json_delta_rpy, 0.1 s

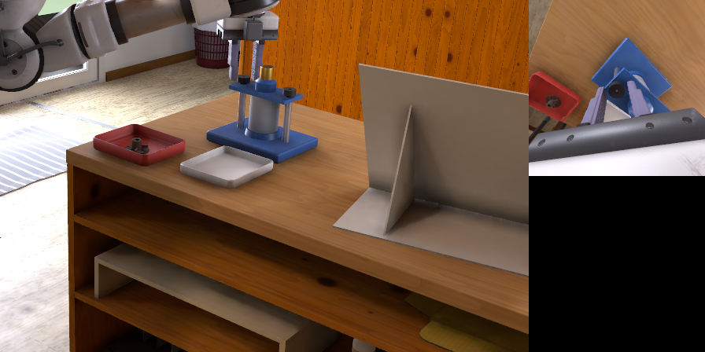R 726 194 135, -1 0 -100, 99 -14 -1, 35. Base. Camera -37 -1320 608, 44 81 -38, 89 -45 7

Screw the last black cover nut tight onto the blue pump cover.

{"arm": {"position": {"x": -2.5, "y": -0.9, "z": 14.8}}}
